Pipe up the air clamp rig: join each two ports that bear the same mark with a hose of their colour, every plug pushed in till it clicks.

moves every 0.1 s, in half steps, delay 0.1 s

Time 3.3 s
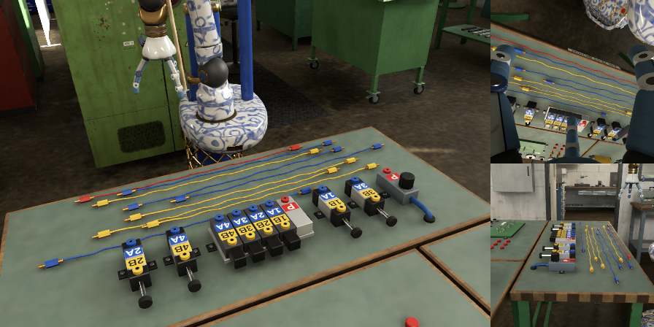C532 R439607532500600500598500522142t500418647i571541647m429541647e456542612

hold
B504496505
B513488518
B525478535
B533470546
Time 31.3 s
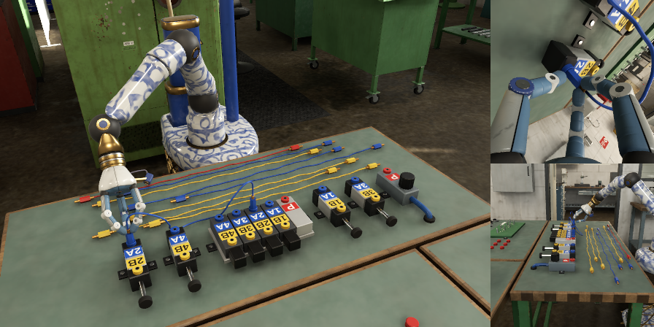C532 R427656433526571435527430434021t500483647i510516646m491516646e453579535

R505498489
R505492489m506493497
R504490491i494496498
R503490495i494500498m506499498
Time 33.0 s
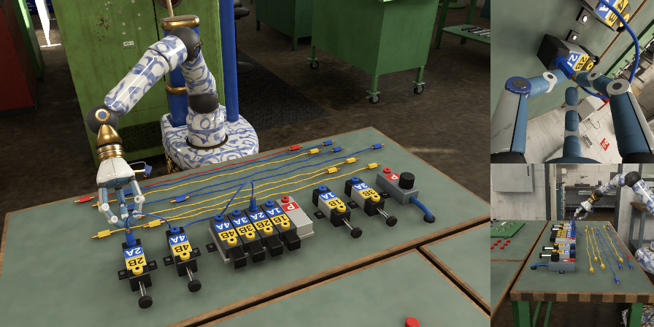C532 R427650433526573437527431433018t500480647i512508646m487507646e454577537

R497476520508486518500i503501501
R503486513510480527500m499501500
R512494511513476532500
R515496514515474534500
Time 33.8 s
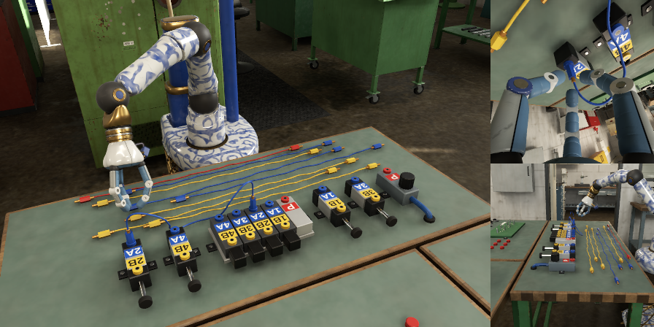C532 R429645442511588455567460438022t500481647i516510647m484509646e462575540

R527510525516472537500
R529512525515474534500
R529512525515474534500
R531514528516474537500
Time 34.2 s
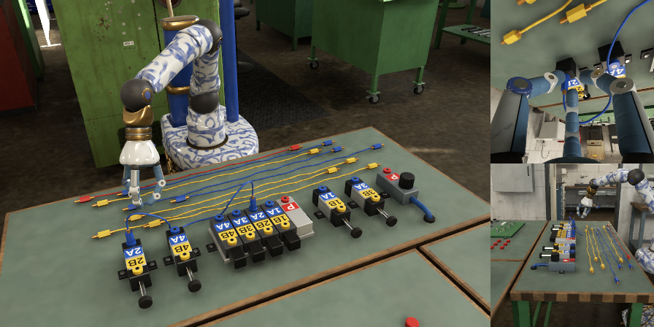C532 R434647447496594465586486451022t500481647i516510647m484509646e470574542

R531514526516472537500
R531516526517472535500
R529518525515474534500
R529520525514474536500
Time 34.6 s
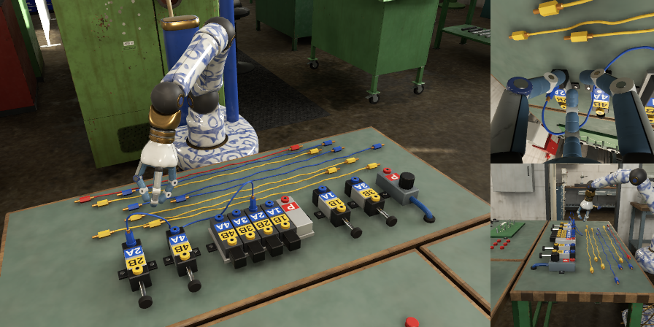C532 R440650453477594473594514470022t500481647i516510647m484509646e479574546

R527520525516474537500e557514513
R526522522516474537500e559518512
R524522520516474537500e555520513
R521520517515472534500e551522512
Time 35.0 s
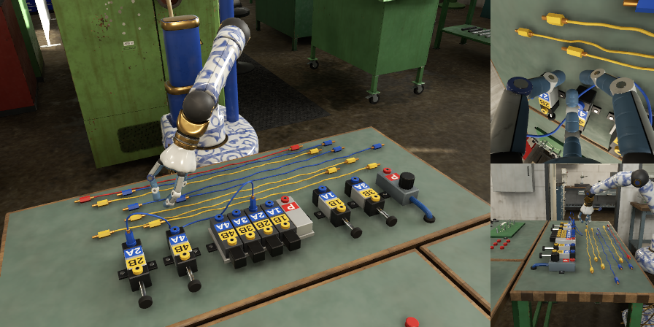C532 R445654459458588476591541491022t500481647i516510647m484509646e490576550

R517520514515472534500e551524512
R514520511515474534500e549526509
R510518509513478532500e543526508
R507514506510480527500
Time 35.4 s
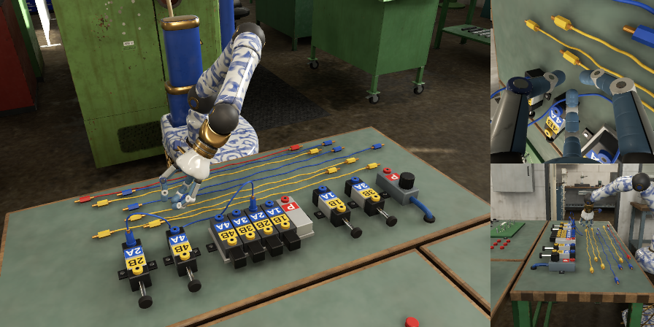C532 R448658462442577475577562514022t500481647i516510647m484509646e501581552

R501512502508486518500
R500510500506492512500
hold
hold
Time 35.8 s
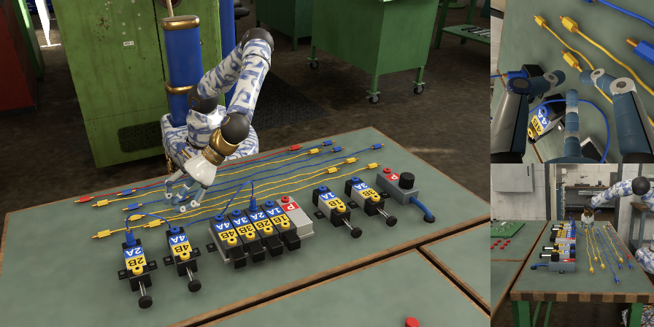C532 R449661462434570473565572526022t500481647i516510647m484509646e506585553

hold
hold
R479510493
R462522487500502500500
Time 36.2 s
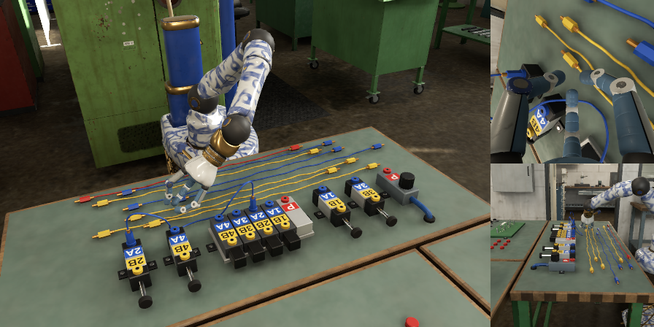C532 R449661462434570472564572527022t500481647i516510647m484509646e507585553

R460532485
R470536489
R479534493
R487526495
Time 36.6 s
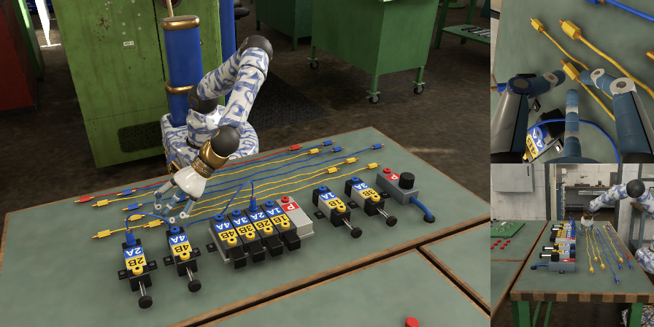C532 R441668460433569473564572526022t500481647i516510647m484509646e505588547

R495518497
R496514499
hold
R495508497
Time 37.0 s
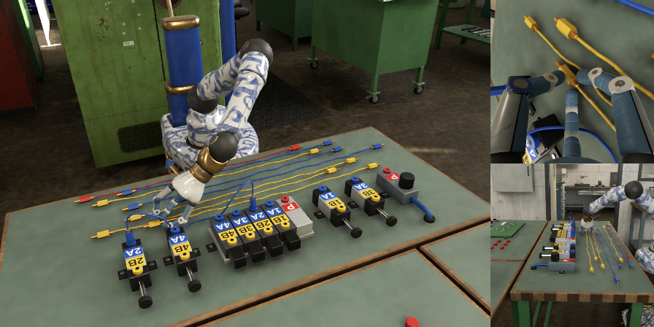C532 R440671459433570473564572526020t500481647i515505645m484508646e505590545

R495506497i502506502m500502501
Ri502507502m499503501
Rt500502500i489498500m501501501
Ri485495495m512495498
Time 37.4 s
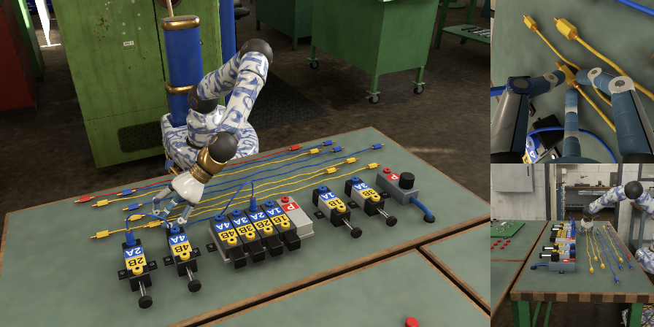C532 R440671459433570473565572526019t500481647i515505645m484507646e505590544

Ri485495494m515494494
Ri488496493
Ri481495488
hold
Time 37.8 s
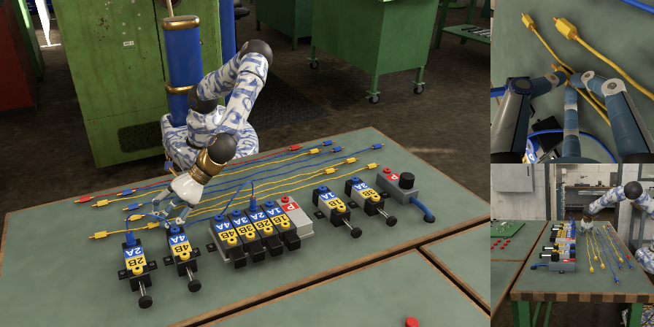C532 R439672459433570473565572526008t500482647i508501644m489504645e505590544

Ri482497489
Ri486499491m512497494
Rt500502499m513497494
hold
hold
